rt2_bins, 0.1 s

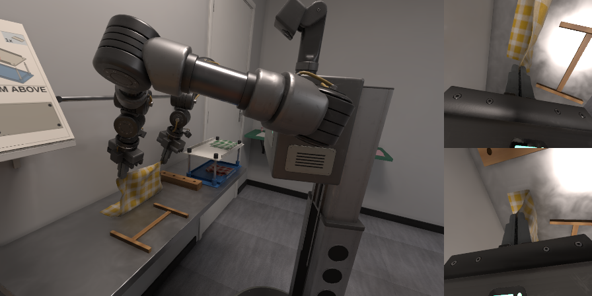R 553 -139 154, 35 -4 -93, -89 28 -35, 2. L 620 72 168, 30 -22 -93, -89 27 -36, 2. Base. Camera 216 726 487, 10 -96 -28, -99 -12 7

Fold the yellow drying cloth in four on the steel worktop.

0 124 129 125 129 131 129 255 125 129 125 129 131 128 248 128 128 128
